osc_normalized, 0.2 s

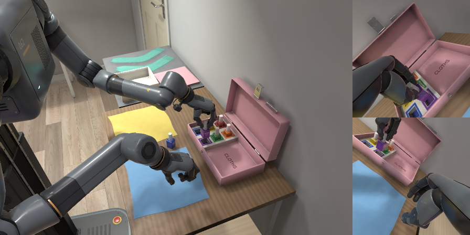R 459 -186 125, 1 1 -100, 99 16 1, 37, tips 16 20 124, 26 73 125, 6 73 125, -13 40 66. L 608 44 123, 7 -2 -100, -99 9 -7, 8, tips 17 -32 124, 25 -58 124, 6 -55 125, -13 -42 57. Base. Camera 378 -701 793, 12 77 -63, 98 -19 -5

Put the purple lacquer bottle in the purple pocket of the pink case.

[0.000, 0.000, 0.000, 0.000, 0.000, 0.000, 0.23, 0.000, 0.000, 0.000, 0.000, 0.000, 0.000, 0.000, 0.000, 0.000, 0.000, 0.000, 0.000, -0.002, -0.013, -0.107, 0.002, 0.000, -0.004, 1.00, 0.000, 0.000, 0.000, 0.000, 0.000, 0.000, 0.000, 0.000, 0.000, 0.000, 0.000, 0.000, 0.000, 0.000, 0.000]
